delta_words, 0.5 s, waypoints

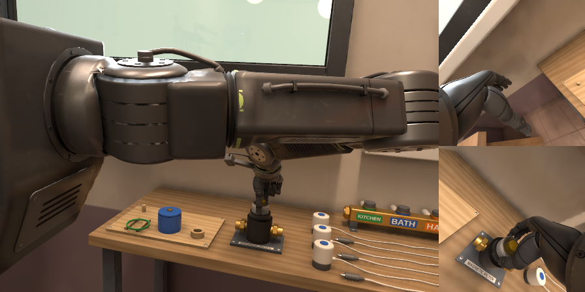R 117 300 757, 1 100 1, 25 -1 97, 37, tips 13 11 104, 20 61 105, 5 61 106, -9 35 47, -18 35 43. L -370 128 874, 0 100 0, -15 0 -99, 81, tips 13 10 103, 18 -89 104, 3 -90 105, -11 -90 102, -24 -88 86. Base. Camera 387, 1 20 98, 100 -5 0

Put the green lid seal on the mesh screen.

R left 2 up 28 open 22t500489500i500514500m500514500r500500502l500499502 L right 0 B500500500
